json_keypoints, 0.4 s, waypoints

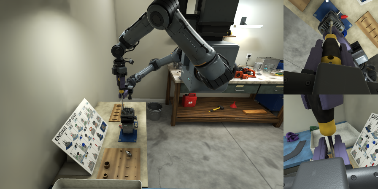R 490 23 339, 18 98 0, 98 -18 0, 17. L 491 25 417, 0 0 -100, 54 -84 0, 33. Base. Camera 354 832 772, 1 -89 -46, -100 -1 0
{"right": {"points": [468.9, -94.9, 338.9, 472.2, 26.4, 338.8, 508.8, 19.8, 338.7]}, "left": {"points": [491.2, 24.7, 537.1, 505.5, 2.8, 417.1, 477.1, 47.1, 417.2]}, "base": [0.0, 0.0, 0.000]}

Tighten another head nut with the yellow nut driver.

{"right": {"points": [471.1, -95.7, 338.1, 474.3, 25.7, 338.2, 511.0, 19.0, 338.0]}, "left": {"points": [492.8, 24.2, 537.2, 514.0, 20.8, 417.2, 471.5, 28.3, 417.3]}, "base": [0.2, 0.0, 0.000]}
